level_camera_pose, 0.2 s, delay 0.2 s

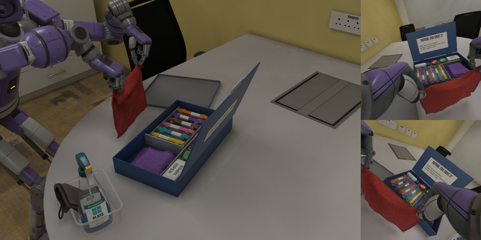R -250 617 1116, -2 100 8, 97 4 -23, 0, tips 14 40 124, 17 56 125, 6 45 63, -10 43 56. L -189 604 1303, -15 94 -30, -94 -4 34, 0, tips 16 -39 124, 16 -55 125, 7 -45 63, -10 -43 56. Base. Camera 847, -2 56 83, 100 4 0
R438654529498600508597504477000t500500500i500500500m500500500r500500500 L453651576485594470406496534000t500500500i500500500m500500500r500500500 B500500500

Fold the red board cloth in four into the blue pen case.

R437662529498600507597504477000t503517494i503483493m500500501 L453657576t501483493i503516493
